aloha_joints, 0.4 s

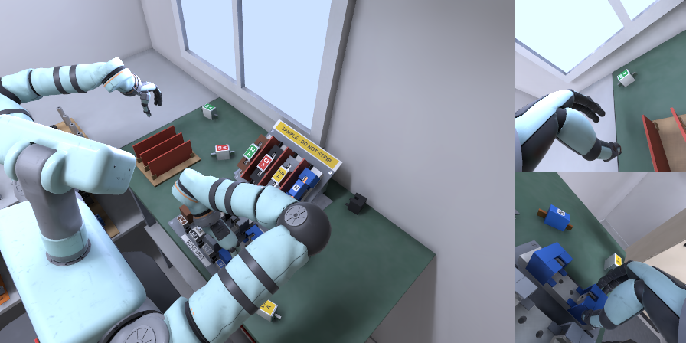R joints 119 37 -90 123 -118 134 -31, 349 -92 56, 0 0 -100, -1 -100 0, 32, tips 13 16 104, 17 61 105, 3 62 105. L joints 139 115 -113 126 -135 93 -139, 461 416 153, 0 0 -100, -87 -50 0, 45, tips 12 -10 104, 18 -68 105, 3 -68 105. Torso joints 156. Base. Camera 144 -422 803, 44 49 -76, 74 -67 0
[2.427, 2.002, -1.978, 2.206, -2.351, 1.621, -2.422, 0.56, 0.012, -0.010, 0.104, 0.018, -0.068, 0.105, 0.003, -0.068, 0.105, 2.077, 0.651, -1.572, 2.155, -2.054, 2.334, -0.543, 0.40, 0.013, 0.016, 0.104, 0.017, 0.061, 0.105, 0.003, 0.062, 0.105, 0.156, 0.000, 0.000, 0.000]

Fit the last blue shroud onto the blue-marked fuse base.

[2.427, 2.002, -1.978, 2.205, -2.350, 1.620, -2.423, 0.56, 0.012, -0.010, 0.104, 0.018, -0.068, 0.105, 0.003, -0.068, 0.105, 2.082, 0.648, -1.569, 2.152, -2.050, 2.337, -0.545, 0.42, 0.013, 0.015, 0.104, 0.018, 0.062, 0.105, 0.003, 0.063, 0.105, 0.156, 0.000, 0.000, 0.000]
